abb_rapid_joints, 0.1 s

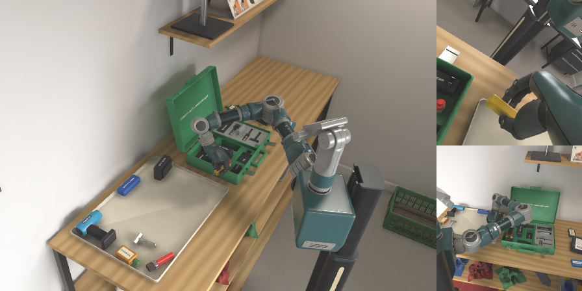R joints 116 70 -123 95 129 -102 -124, 389 -334 125, -1 1 -100, -84 55 1, 16, tips 15 33 124, 24 65 125, 7 63 125, -10 41 57, -21 40 52. Torso joints 623. Base. Camera 384 950 1284, 1 -78 -62, -100 -7 7
MoveAbsJ [115.6,70.1,-123.0,95.4,128.9,-102.0,-123.9], vmax, fine, tool0;
g_MoveTo 15.8;
Set_thumb [15.3,32.9,123.7];
Set_index [23.8,64.5,124.7];
Set_middle [6.5,62.9,124.8];
Set_ring [-9.7,40.6,57.3];
Set_little [-21.5,40.5,52.5];
Set_torso [623.2];
Set_base [0.0,0.0,0.0];

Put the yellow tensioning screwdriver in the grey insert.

MoveAbsJ [116.9,77.0,-122.3,93.2,130.3,-101.9,-116.4], vmax, fine, tool0;
g_MoveTo 1.0;
Set_thumb [17.0,52.8,116.5];
Set_index [22.6,56.4,122.2];
Set_middle [5.9,53.7,121.2];
Set_ring [-9.7,41.1,56.8];
Set_little [-21.5,41.3,50.8];
Set_base [-0.1,-0.1,0.0];
